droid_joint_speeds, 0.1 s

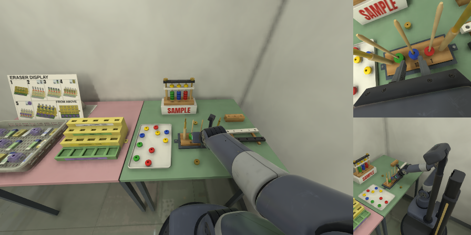R joints -4 -6 124 -7 22 10, 418 17 65, 65 0 -76, 0 -100 0, 34. Torso joints 304. Base. Camera 25 151 539, 76 -3 -65, -3 -100 0

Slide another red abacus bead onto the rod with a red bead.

[-0.99, 0.02, -0.01, -1.45, 0.30, 2.12, 0.69, 0.000, 0.000, 0.000, 0.00]
